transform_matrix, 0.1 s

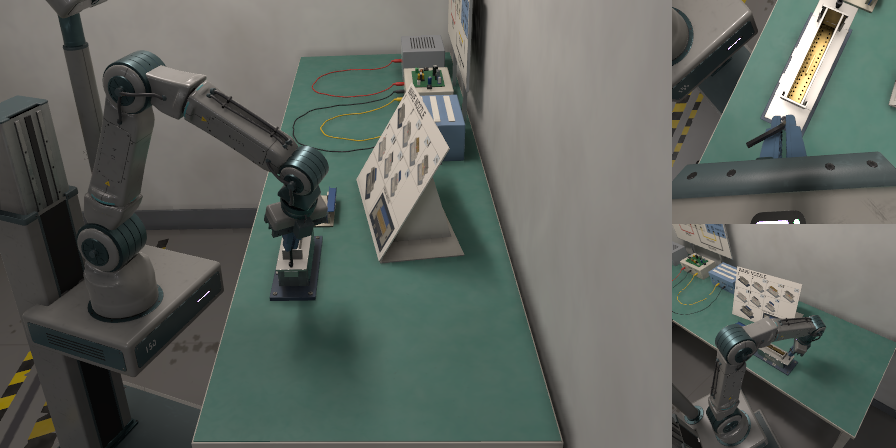R 442 95 130, -35 27 -90, 60 80 1, 5. Base. Camera 1124 -1031 909, -40 78 -49, 90 43 -5
matrix: -0.719 0.602 -0.347 0.442 0.539 0.798 0.269 0.095 0.438 0.006 -0.899 0.130; gripper: 0.005
base: 0.000 0.000 0.000

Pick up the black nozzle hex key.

matrix: -0.720 0.602 -0.347 0.442 0.540 0.799 0.266 0.095 0.437 0.004 -0.899 0.129; gripper: 0.000
